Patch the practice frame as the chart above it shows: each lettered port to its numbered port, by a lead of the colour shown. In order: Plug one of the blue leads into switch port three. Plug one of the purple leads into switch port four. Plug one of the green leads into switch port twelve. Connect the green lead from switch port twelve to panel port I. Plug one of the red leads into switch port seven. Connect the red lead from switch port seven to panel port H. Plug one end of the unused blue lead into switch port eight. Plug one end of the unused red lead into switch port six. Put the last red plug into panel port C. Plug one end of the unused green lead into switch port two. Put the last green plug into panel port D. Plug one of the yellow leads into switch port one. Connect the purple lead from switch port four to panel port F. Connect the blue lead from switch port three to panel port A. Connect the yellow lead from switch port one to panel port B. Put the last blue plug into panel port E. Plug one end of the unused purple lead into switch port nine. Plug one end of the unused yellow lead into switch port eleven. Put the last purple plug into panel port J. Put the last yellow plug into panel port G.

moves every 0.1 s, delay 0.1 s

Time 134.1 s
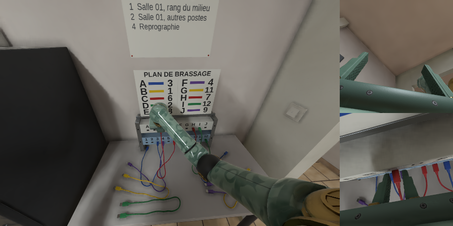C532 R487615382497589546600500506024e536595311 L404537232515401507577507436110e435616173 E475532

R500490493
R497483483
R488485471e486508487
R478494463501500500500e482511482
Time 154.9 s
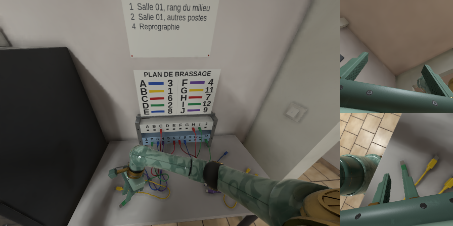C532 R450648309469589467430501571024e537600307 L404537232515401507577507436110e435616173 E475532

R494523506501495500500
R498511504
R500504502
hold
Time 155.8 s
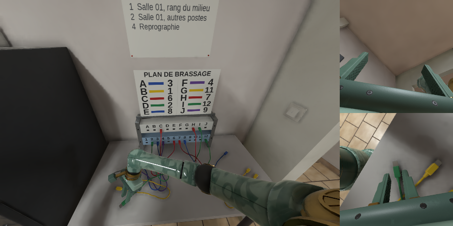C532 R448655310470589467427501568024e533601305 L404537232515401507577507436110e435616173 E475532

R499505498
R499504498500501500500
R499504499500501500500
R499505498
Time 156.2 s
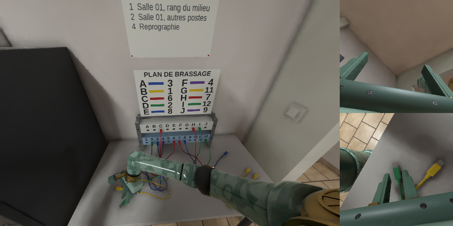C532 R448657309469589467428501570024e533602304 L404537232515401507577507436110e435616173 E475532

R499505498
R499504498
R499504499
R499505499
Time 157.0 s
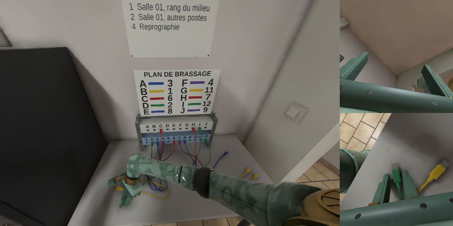C532 R447661309469589467428501570024e532602302 L404537232515401507577507436110e435616173 E475532

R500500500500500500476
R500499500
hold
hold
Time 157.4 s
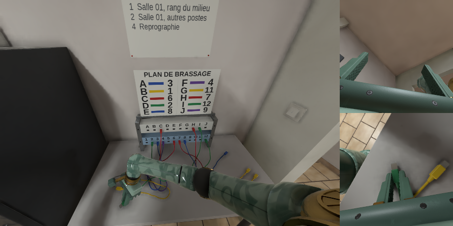C532 R447661309469589467428501570013e532602302 L404537232515401507577507436110e435616173 E475532

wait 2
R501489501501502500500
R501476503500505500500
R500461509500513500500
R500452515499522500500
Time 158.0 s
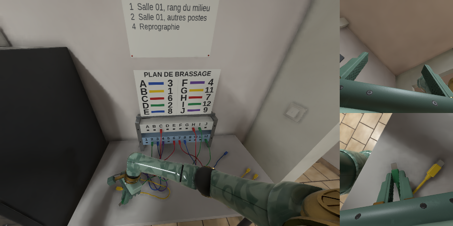C532 R447654310467590470433501574013e535601305 L404537232515401507577507436110e435616173 E475532

R501449522499528500500
R502449526499531501500
R504451530499532501500
R507453532500532501500e509486515
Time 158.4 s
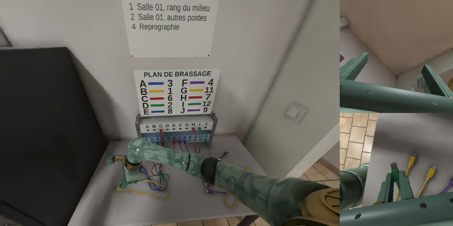C532 R448632320457589485469500595013e542595312 L404537232515401507577507436110e435616173 E475532

R510455534500532500500
R514457534499532500500
R521460534499533501500
R528465532500533501500
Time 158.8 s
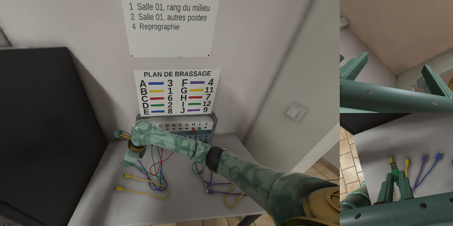C532 R453613334454589506515501599013e546588319 L404537232515401507577507436110e435616173 E475532

R537471528500532500500
R544477525500532500500e529488508
R550486521500532500500
R553494519500532500500
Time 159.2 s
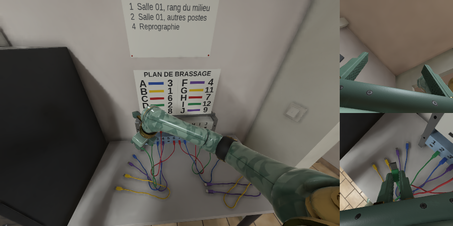C532 R470602346462588527559501581013e558582323 L404537232515401507577507436110e435616173 E475532

R554503520500532500500
R551510523499532500500
R541517530499532500500
R530522538500532500500
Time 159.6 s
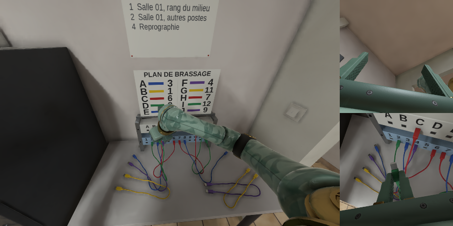C532 R489603354475588541587501550013e570580322 L404537232515401507577507436110e435616173 E475532

R517524544501528500500
R506522544501523500500
R500516535500514500500
R498510524500506500500
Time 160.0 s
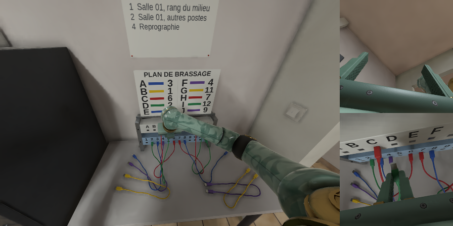C532 R498613373495588547600501508013e566582322 L404537232515401507577507436110e435616173 E475532

R499504512
hold
hold
hold
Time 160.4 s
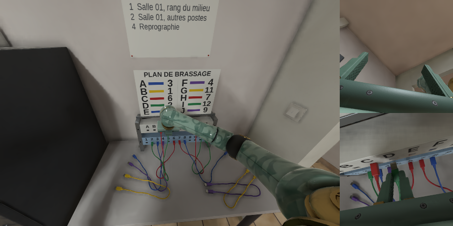C532 R498615378496588547600501505013e564582322 L404537232515401507577507436110e435616173 E475532

hold
R500500500496500500500
R500499500492500499500
R499498499489499499500
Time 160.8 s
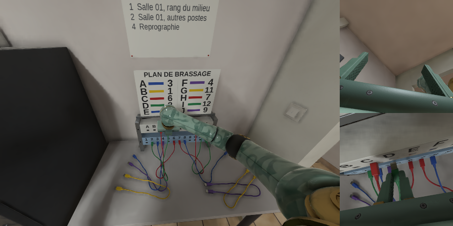C532 R498615378497591542600501505013e563581323 L404537232515401507577507436110e435616173 E475532

R499498499489499499500
R500499499490500499500
R501499499490500499500
R500498499489500499500
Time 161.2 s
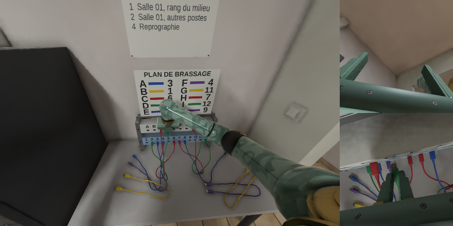C532 R497614377497596528600501506013e559578325 L404537232515401507577507436110e435616173 E475532

R500498500489500499500
R500498500490500499500
R501498499491500499500
R501498499494500499500
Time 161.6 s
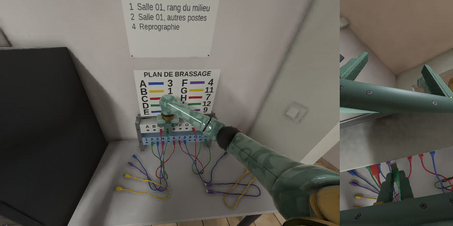C532 R498614377499599513600500506013e555574327 L404537232515401507577507436110e435616173 E475532

hold
hold
hold
R500500500
R500501501501500500500
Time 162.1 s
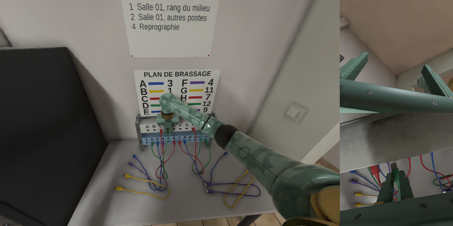C532 R498614377499599511600500506013e554574327 L404537232515401507577507436110e435616173 E475532

R500501502
R501500502
R500499503
R500499504
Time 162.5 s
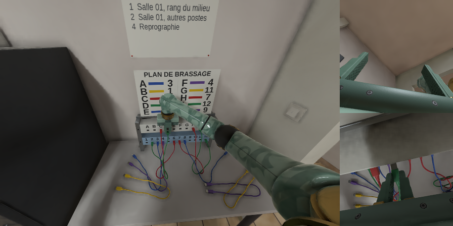C532 R498614378499599512600500506013e554574327 L404537232515401507577507436110e435616173 E475532

R500499505
R500499505
R500500505
R499500505
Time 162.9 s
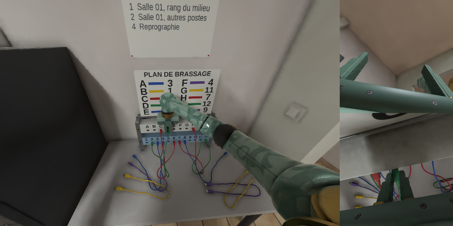C532 R497614380499599511600500506013e552573327 L404537232515401507577507436110e435616173 E475532

R500499505
hold
hold
hold
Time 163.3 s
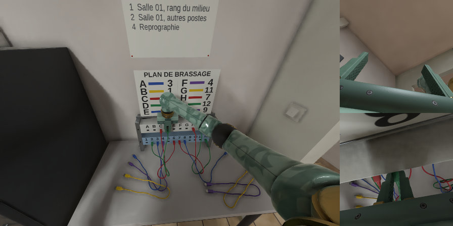C532 R497614381499599511600500506013e551572328 L404537232515401507577507436110e435616174 E475532

R500499502
hold
R500499504
R499499506
R499499508
R499499509
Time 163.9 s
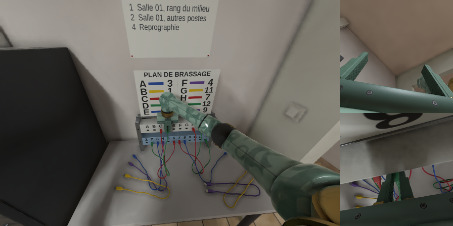C532 R497614382500600510600500506013e549572328 L404537232515401507577507436110e435616174 E475532

R499499510
R499499511
R499499512
hold
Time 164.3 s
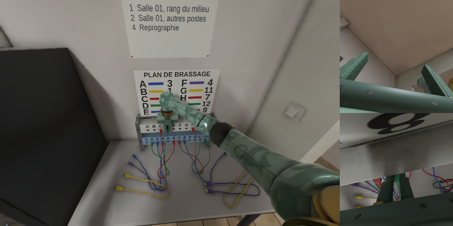C532 R497614383500600509600500506013e548571329 L404537233515401507577508436110e435616175 E475532

R499499513
hold
R499499512
hold
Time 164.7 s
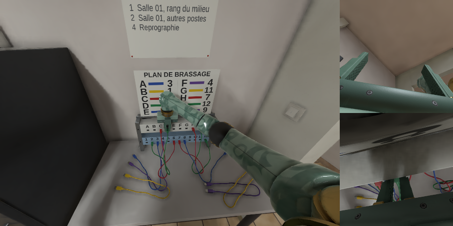C532 R497614384500600509600500506013e547571328 L404537232515401507577507436110e435616174 E475532

hold
hold
R500499503
R500499499
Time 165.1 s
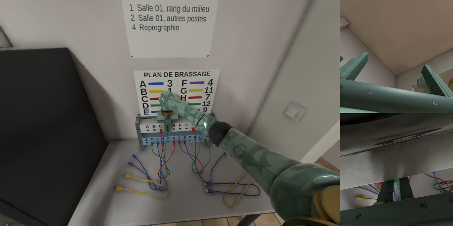C532 R497614384500600509600500506013e548571329 L404537232515401507577507436110e435616174 E475532

R500499498
hold
hold
hold
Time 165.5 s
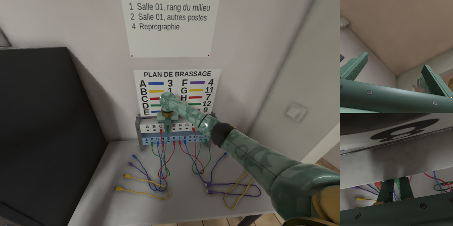C532 R497614383499599511600500506013e550572327 L404537232515401507577507436110e435616173 E475532

R500498498500500500511
hold
hold
hold
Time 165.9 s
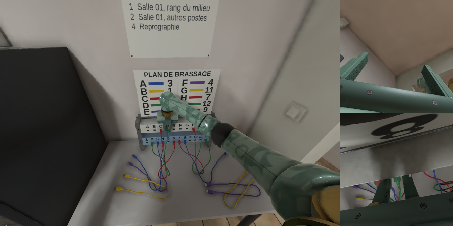C532 R497614383499599512600500506024e550572328 L404537232515401507577507436110e435616173 E475532

R500499499
R498490494
R495479486
R483469476
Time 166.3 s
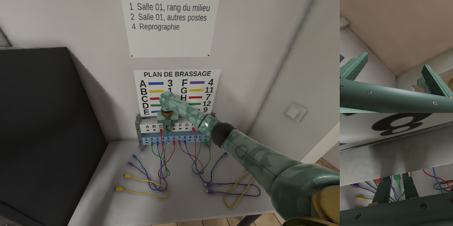C532 R497612382499599511600500506024e550572328 L404537232515401507577507436110e435616173 E475532

R470467468501499500500
R458476464502492501500e481495500
R452489463504483501500e474504496
R450506464506476501500
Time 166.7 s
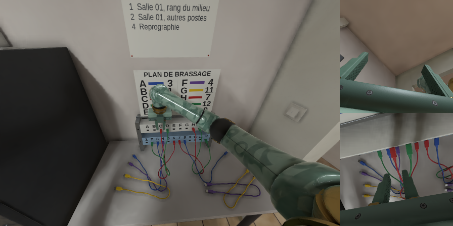C532 R486600370498599514599500511024e547568329 L404537232515401507577507436110e435616173 E475532

R452521466507471502500
R457533469507469504500
R461541473507469505500
R465547476506469506500
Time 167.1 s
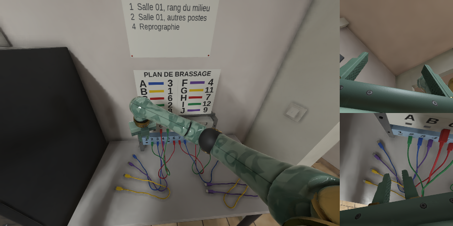C532 R463610354486597521584500553024e536581321 L404537232515401507577507436110e435616173 E475532

R468550478506469506500
R471553480506469507500
R473554481505469508500
R477554484504470508500
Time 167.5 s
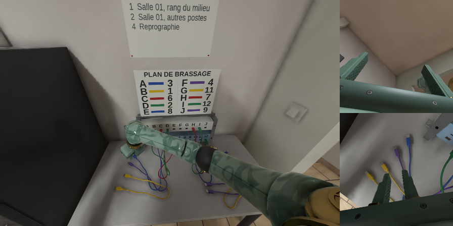C532 R451629346471594519557500582024e535590315 L404537232515401507577507436110e435616173 E475532

R481551487503473507500
R487541491502481505500
R494528495501489503500
R498514498500496502500
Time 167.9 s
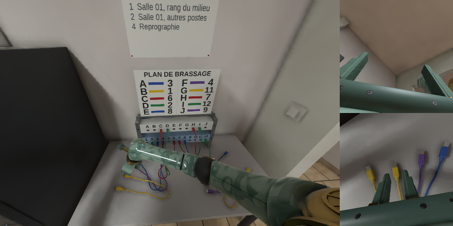C532 R442651340457590509521500598024e533597308 L404537232515401507577507436110e435616173 E475532

R500505500
hold
hold
hold
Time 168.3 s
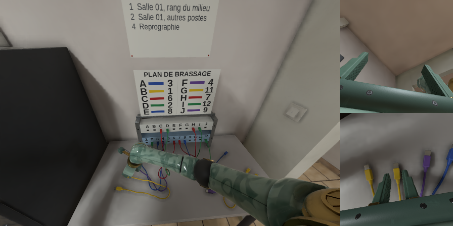C532 R442654340456589508519501598024e533598308 L404537232515401507577507436110e435616173 E475532

hold
R500501500
R500503499500502500500
R499504499500503500500
R499505499500504500500
R499505500500504500500
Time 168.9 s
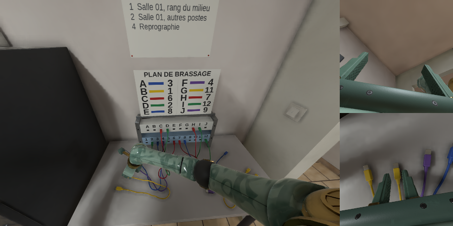C532 R441655340456589509522501598024e532598307 L404537232515401507577507436110e435616173 E475532

R499505500
R500504500501501500500
R500504499
R499505499
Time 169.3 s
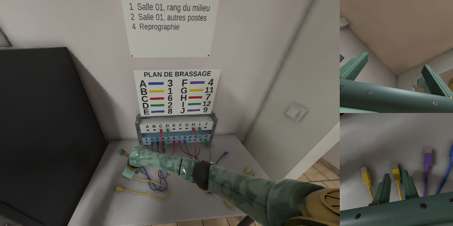C532 R441657340456589511525500597024e532599306 L404537232515401507577507436110e435616173 E475532

R499505500
R500505500
R500505500
R500504500
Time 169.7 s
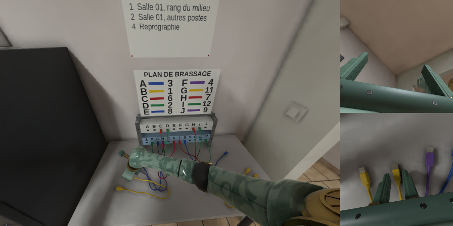C532 R441659340456589511525500597024e531599306 L404537232515401507577507436110e435616173 E475532

hold
hold
R501500500500500500476
hold
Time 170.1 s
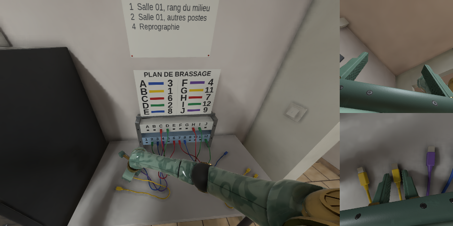C532 R441660340456589511525500597024e531599305 L404537232515401507577507436110e435616173 E475532

hold
hold
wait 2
R500490500
R500478500500501500500
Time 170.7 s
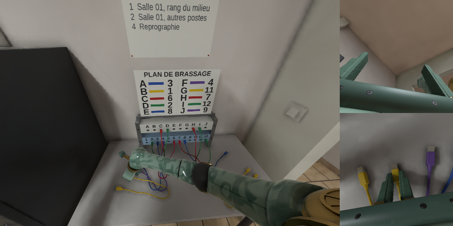C532 R441660340456589511525500597013e531599305 L404537232515401507577507436110e435616173 E475532

R501465500500503500500
R502457500500507500500
R504452502500515500500
R507452505500523500500
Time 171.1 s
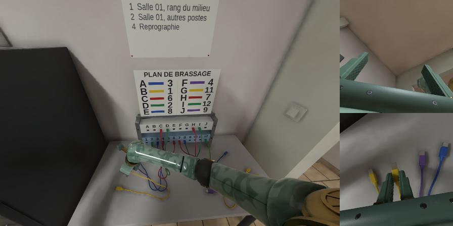C532 R442645340457589515532500595013e534598308 L404537232515401507577507436110e435616173 E475532

R513459516500527500500
R519469527500528500500
R524480534500529501500
R529487535500529501500e507495507
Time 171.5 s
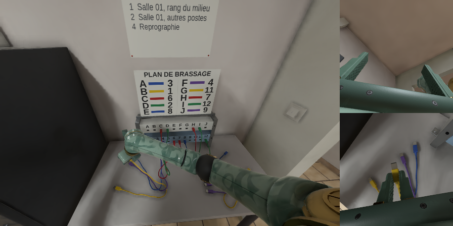C532 R448629348466589530566500575013e535595311 L404537232515401507577507436110e435616173 E475532

R534488528500529500500
R536489522500529500500
R525507522500529500500
R513527527500528500500
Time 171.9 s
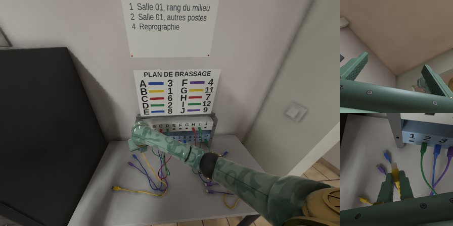C532 R463627361483589543593501536013e538595312 L404537232515401507577507436110e435616174 E475532

R503535530501525500500
R499532529501520500500
R498523523501512500500
R499513516501505500500
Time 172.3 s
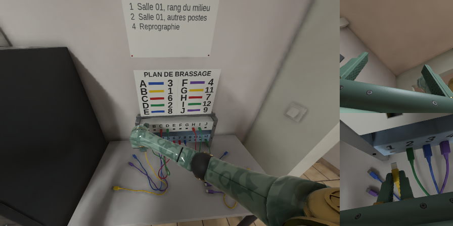C532 R464639372496589546600500508013e531593311 L404537232515401507577507436110e435616173 E475532

R499506509
hold
hold
hold
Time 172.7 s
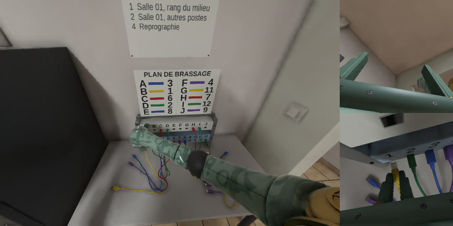C532 R463641375497588547600500506013e527590312 L404537232515401507577507436110e435616173 E475532

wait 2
R500499501
R500499503
R500499503
R500499503
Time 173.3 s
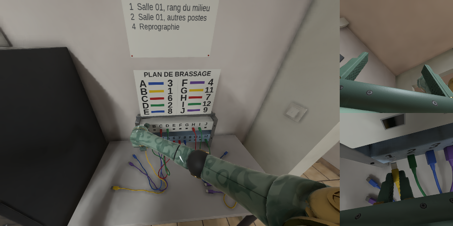C532 R463641376497588547600500506013e527590312 L404537232515401507577507436110e435616173 E475532

R500499504
R500499504
R500500504
R500500505
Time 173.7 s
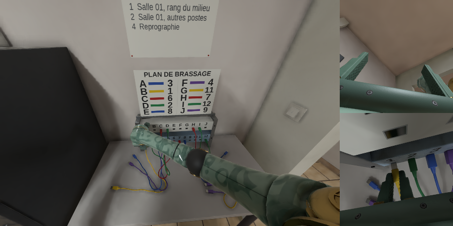C532 R463641377497588547600500506013e526589312 L404537232515401507577507436110e435616173 E475532

R500500505
R500500506
R500500507
R500500507
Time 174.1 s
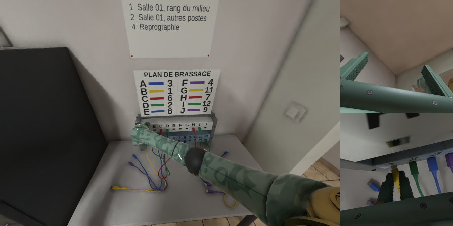C532 R463641379497589546600500506013e524587313 L404537232515401507577507436110e435616174 E475532

R500500508
R500500509
R500500510
R500500510
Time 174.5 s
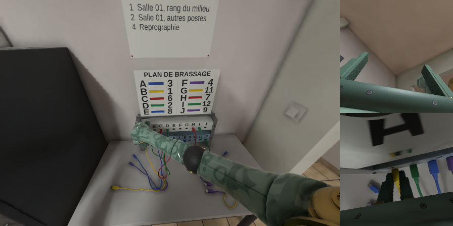C532 R463641381497589546600500506013e523585314 L404537232515401507577507436110e435616174 E475532

R500500511
R500500512
hold
R500500512503500501500
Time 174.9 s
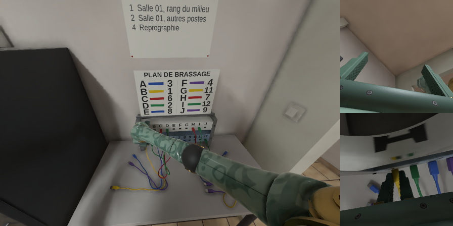C532 R463641382497590545600500506013e521584315 L404537232515401507577507436110e435616175 E475532

hold
hold
hold
R500499505
R501499499
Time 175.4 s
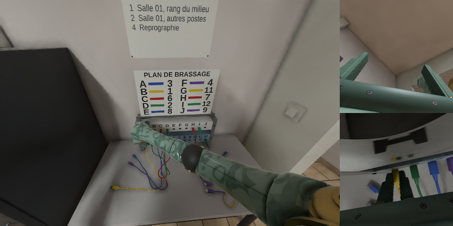C532 R463641381497589545600500506013e522585314 L404537232515401507577507436110e435616174 E475532

R501499498
hold
hold
hold
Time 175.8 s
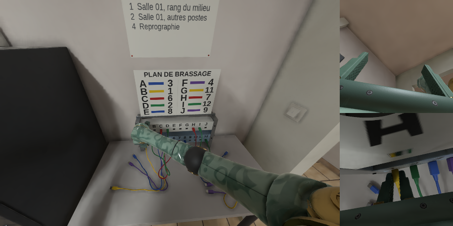C532 R463641380497588547600501506013e524587313 L404537232515401507577507436110e435616173 E475532

R500499499500500500511
R500498498
R501491489
R502483480e515511500
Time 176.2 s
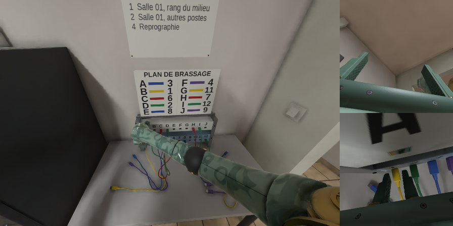C532 R463640379496588547600501506024e526588313 L404537232515401507577507436110e435616173 E475532

R503468472e516512499
R503456468500497499500e513511497
R503447470500490499500e511506498
R501448474500483499500e509502501
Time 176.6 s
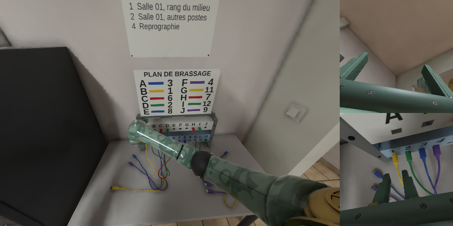C532 R464622366493588547599501513024e532592312 L404537232515401507577507436110e435616173 E475532

R493466479499478499500e506499503
R483492483499475499500
R475522489499474499500
R473544494499474499500
